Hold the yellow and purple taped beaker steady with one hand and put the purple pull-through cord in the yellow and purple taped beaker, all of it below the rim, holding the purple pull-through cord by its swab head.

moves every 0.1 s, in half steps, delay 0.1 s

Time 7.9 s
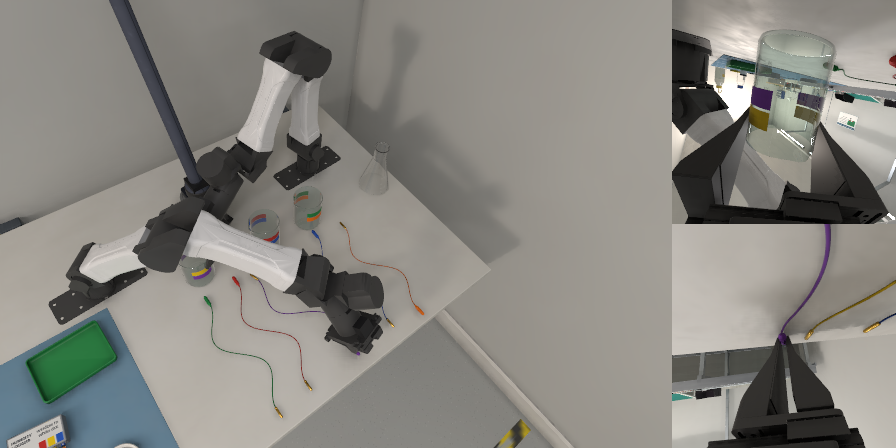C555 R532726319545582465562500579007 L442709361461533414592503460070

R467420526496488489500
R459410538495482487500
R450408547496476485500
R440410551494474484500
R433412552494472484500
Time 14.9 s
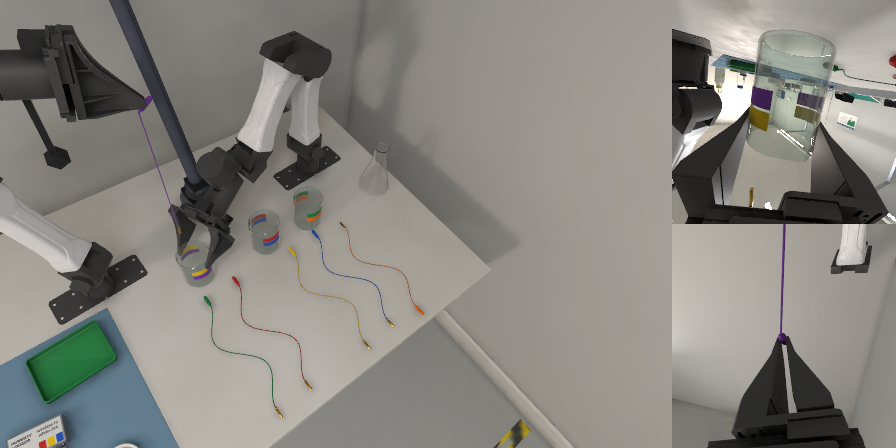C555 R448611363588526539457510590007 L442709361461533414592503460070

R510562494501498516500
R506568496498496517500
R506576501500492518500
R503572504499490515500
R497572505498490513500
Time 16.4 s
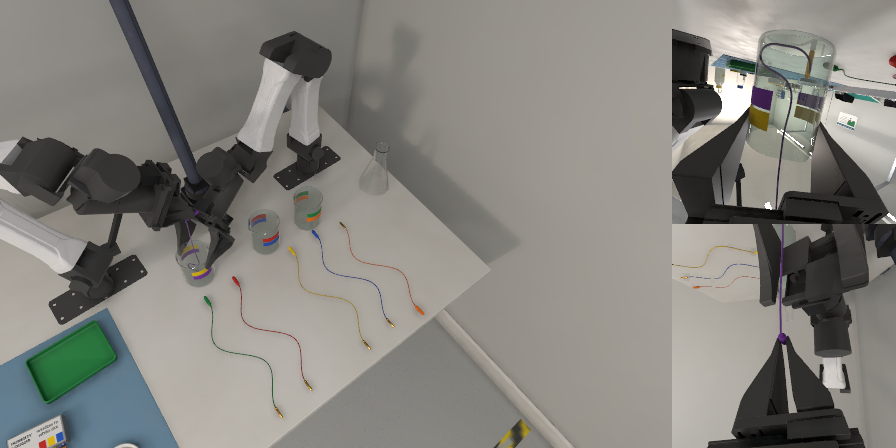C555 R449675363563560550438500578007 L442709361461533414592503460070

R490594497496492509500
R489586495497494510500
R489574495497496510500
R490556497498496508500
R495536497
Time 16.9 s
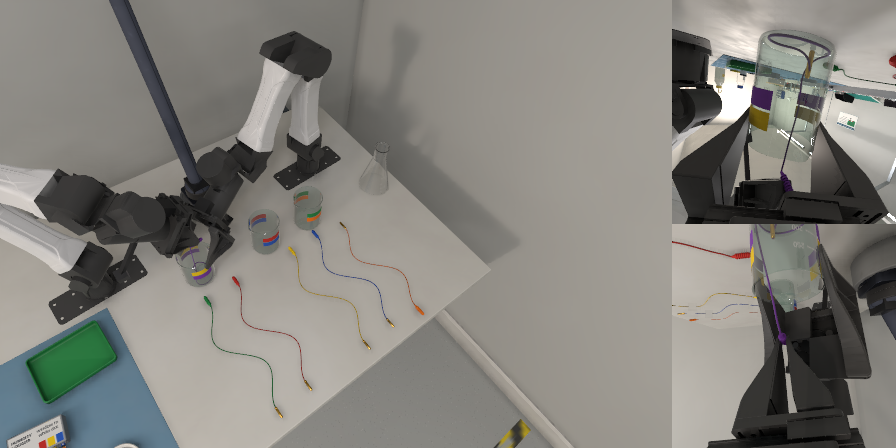C555 R446696362555566551434498575007 L442709361461533414592503460070

R496520498
R498510499
hold
hold
hold
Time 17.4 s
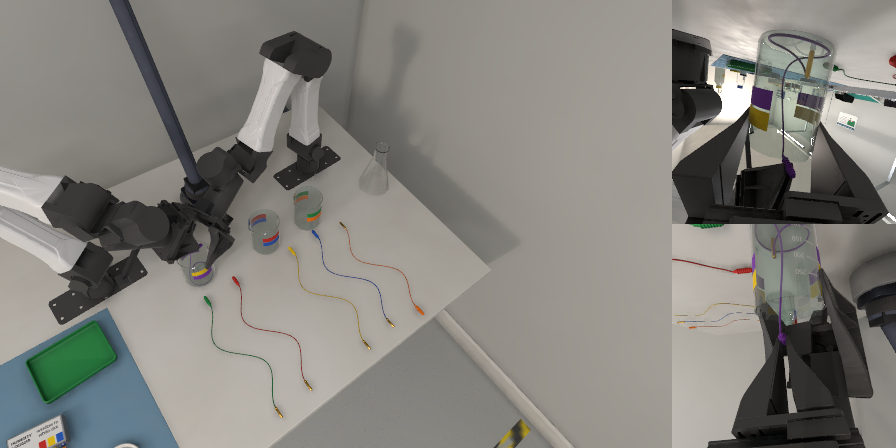C555 R446699361554567551433497574007 L442709361461533414592503460070

hold
hold
hold
hold
hold
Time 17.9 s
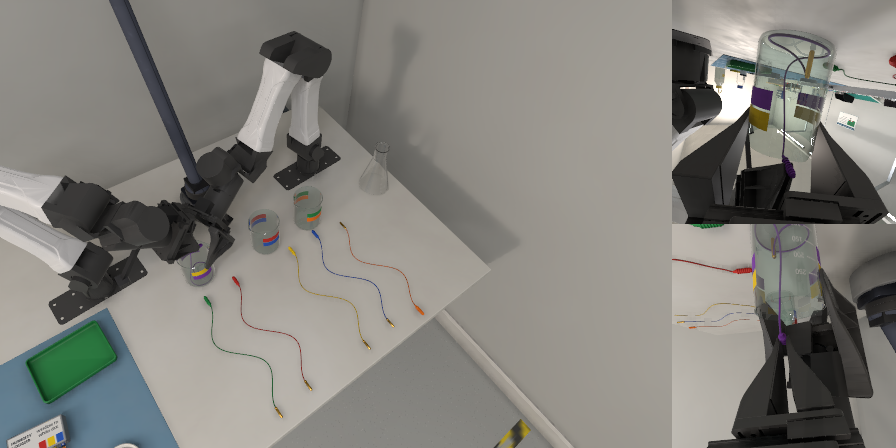C555 R446699361554567551433497574007 L442709361461533414592503460070

hold
hold
hold
hold
R501506503
R500514504502500501500
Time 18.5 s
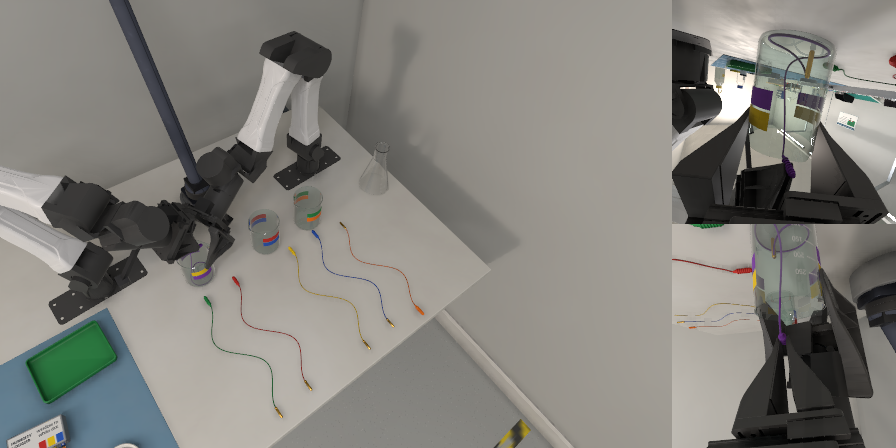C555 R446699362554567551433497574007 L442709361461533414592503460070

R499528506503500504500
R497536510502500505500
R496542513504500506500
R496540513505500504500
R497534510503500504500
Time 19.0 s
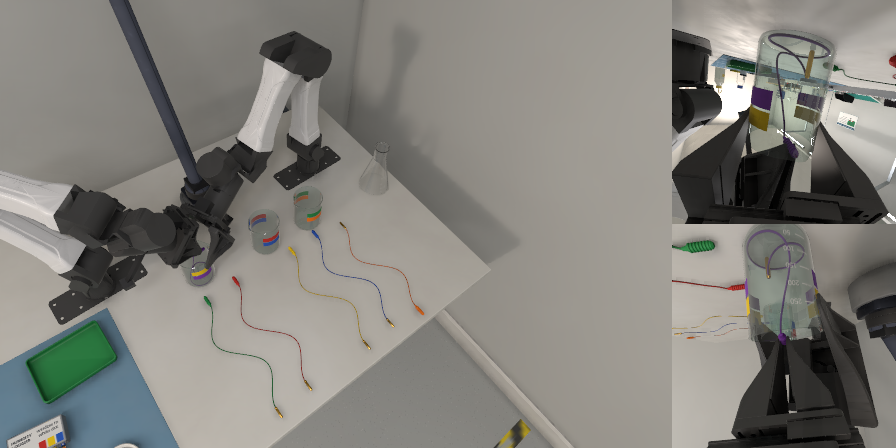C555 R445707364552568552434493574007 L442709361461533414592503460070

R499524506501500503510
R498514504501500503508
R499506502
hold
hold
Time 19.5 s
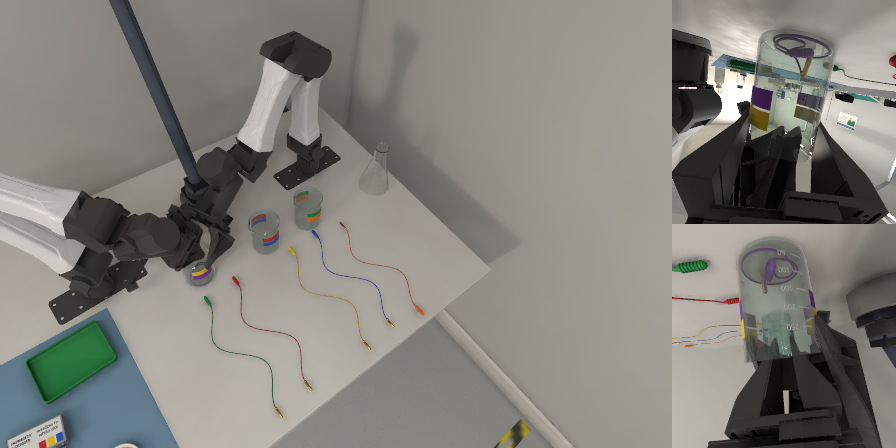C555 R445710365551568553434492574015 L442709361461533414592503460070

hold
hold
hold
hold
hold
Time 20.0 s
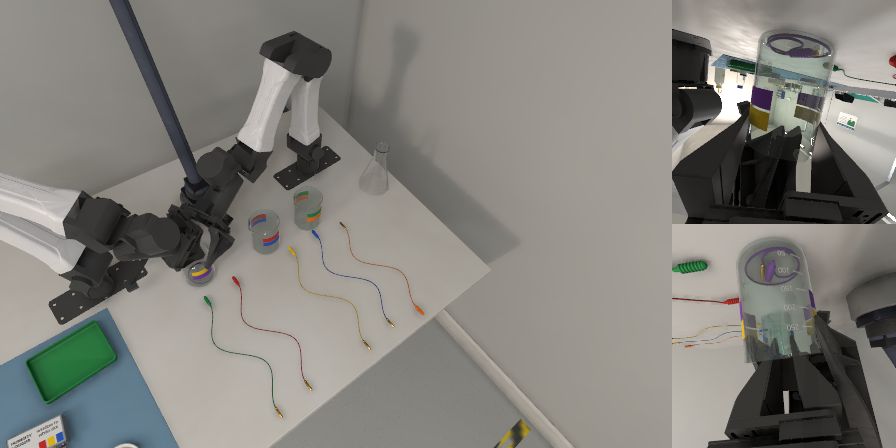C555 R445710365551568553434492574015 L442709361461533414592503460070

R498492499 L499498497500500500510
R495482496
R495460493501498498500
R495440491502500496500 L501498498
R503418493506500492500 L501498503
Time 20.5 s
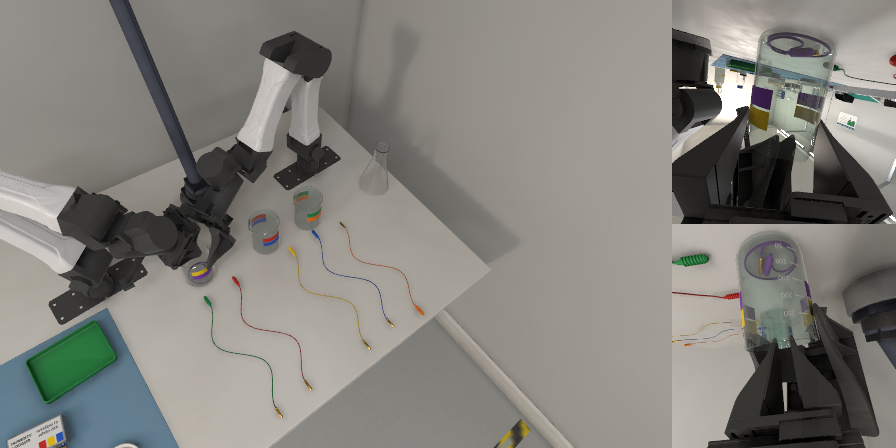C555 R444706364550568553433491574015 L442709361461533414592503460075

R508406497511500487500 L505494509503500499500
R512398503514500485500 L512492517506500496500
R512400508514500485500 L513488528511500496500
R511416505511500487500 L514486536514500494500
R510440503508500493500 L516480541517500493500
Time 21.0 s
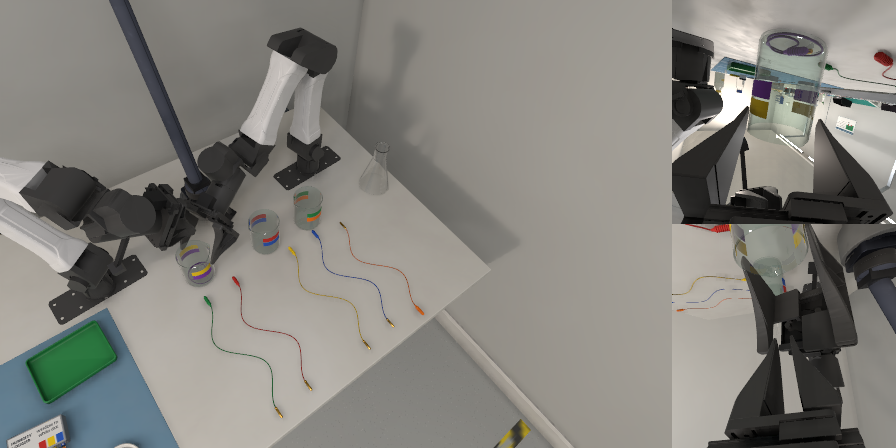C555 R446683364557557559432491573015 L444707365462539416592503460075

R506468501504500495500 L517474544522500491500
L519472547526500488500
L520470550528500487500
L523472549528500489500
L518476540521498493500
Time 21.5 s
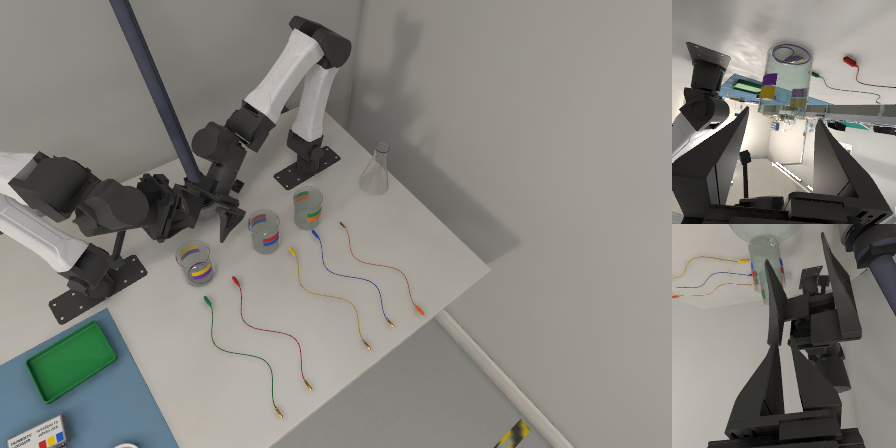C555 R447678364558554561432491573015 L449702376466559426592502460075

L510482529514500494500
L506488516
hold
hold
hold
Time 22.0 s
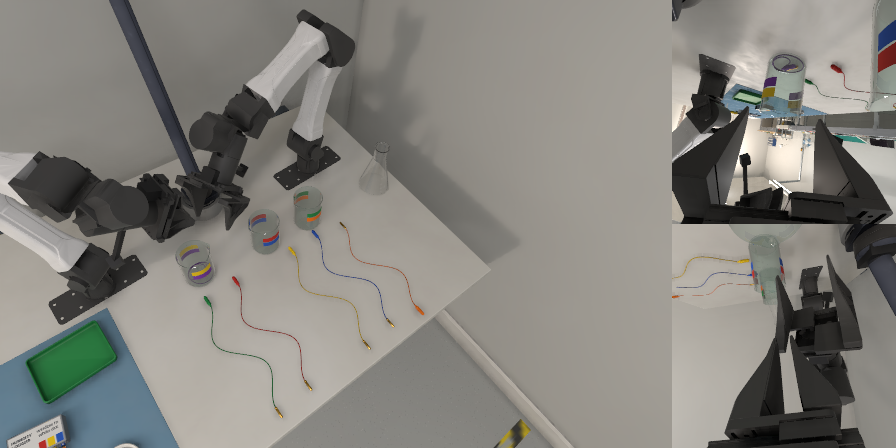C555 R447678364558555561432491573015 L451699381469566432592502460075

hold
hold
hold
hold
hold
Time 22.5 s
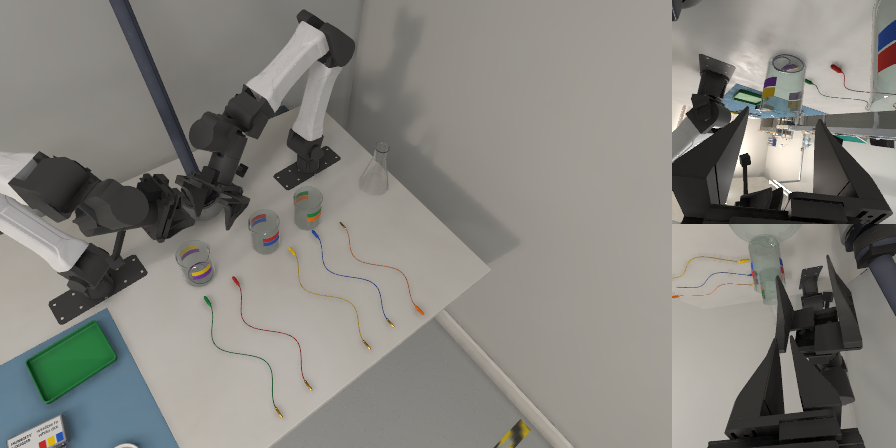C555 R447678364558554561432491573015 L451699381469566432592502460075

hold
hold
hold
hold
hold
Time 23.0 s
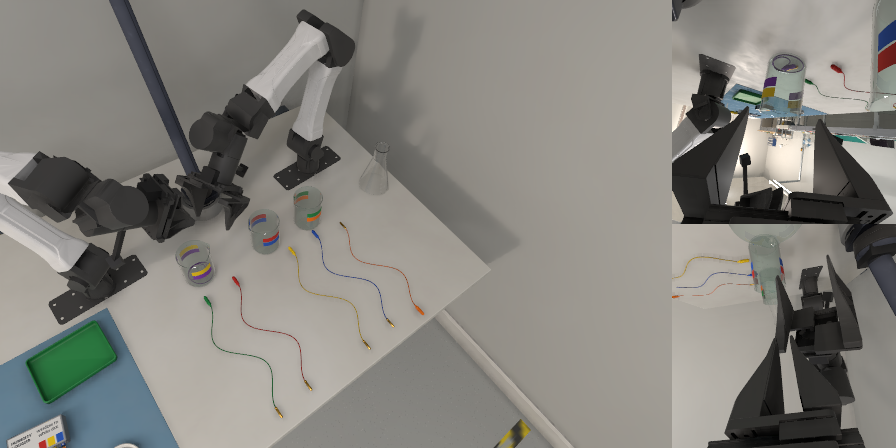C555 R447678364558554561432491573015 L451699381469566432592502460075

done
